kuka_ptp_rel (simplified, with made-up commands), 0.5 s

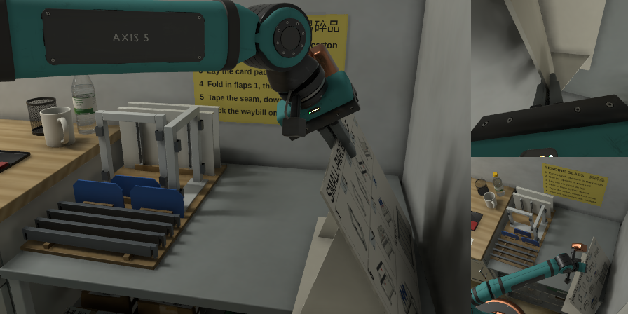R joints 23 -8 102 -4 50 -50, 646 -266 262, 52 -28 -80, -33 80 -50, 3. Base. Camera 33 -552 509, 71 60 -36, 64 -77 -2

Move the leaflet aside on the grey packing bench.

PTP_REL {A1 1.37, A2 0.36, A3 1.45, A4 3.17, A5 -1.74, A6 -4.86}
GRIP(42.8)
